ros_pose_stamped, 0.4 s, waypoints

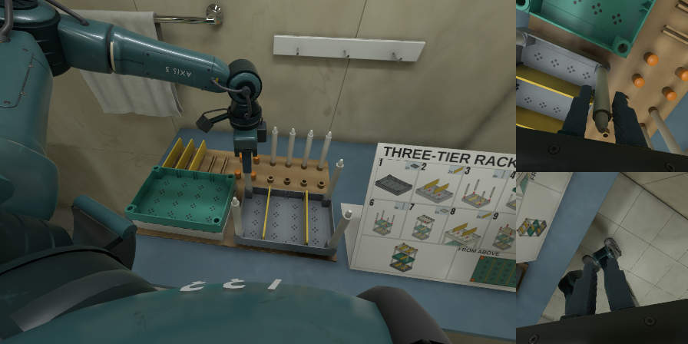R 330 -280 253, 1 1 -100, -43 -90 -1, 14. L 438 254 155, 0 0 -100, 86 51 0, 26. Base. Head 29 47. Camera 99 38 552, 60 33 -73, 48 -88 0
right_pose: {position: {x: 0.3305, y: -0.2795, z: 0.2534}, orientation: {x: -0.975, y: 0.223, z: -0.004, w: 0.004}}
right_gripper: {position: 0.0138}
left_pose: {position: {x: 0.4378, y: 0.2537, z: 0.1550}, orientation: {x: -0.494, y: -0.869, z: 0.002, w: 0.001}}
left_gripper: {position: 0.0256}
base: {forward: 0.0000, left: 0.0000, turn_left: 0.000}
head: {pan: 0.500, tilt: 0.819}

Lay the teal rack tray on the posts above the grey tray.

right_pose: {position: {x: 0.3304, y: -0.2797, z: 0.2535}, orientation: {x: -0.975, y: 0.223, z: -0.004, w: 0.004}}
left_pose: {position: {x: 0.4379, y: 0.2532, z: 0.1649}, orientation: {x: -0.494, y: -0.869, z: 0.002, w: 0.000}}
head: {pan: 0.498, tilt: 0.819}
